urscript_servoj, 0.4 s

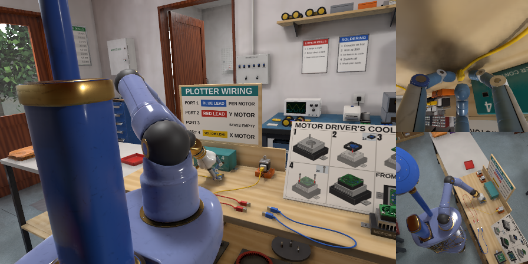R joints -62 62 -43 111 -57 -1 79, 576 121 19, 57 -29 -77, 80 43 42, 28, tips 0 -22 140, 19 12 147, 18 -10 95. Torso joints 580. Base. Camera -386 -362 485, 83 51 -24, 51 -86 -6
servoj([-1.0895, 1.0830, -0.7570, 1.9396, -0.9869, -0.0093, 1.3826])
rq_move(205)
set_thumb([0.000, -0.022, 0.140])
set_index([0.019, 0.012, 0.147])
set_middle([0.018, -0.010, 0.095])
set_torso([0.580])
set_base([0.000, 0.000, 0.0000])

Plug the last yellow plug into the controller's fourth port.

servoj([-1.0903, 1.0837, -0.7582, 1.9396, -0.9868, -0.0107, 1.3826])
rq_move(241)
set_thumb([0.000, -0.008, 0.140])
set_index([0.003, 0.002, 0.139])
set_base([0.000, 0.000, 0.0002])
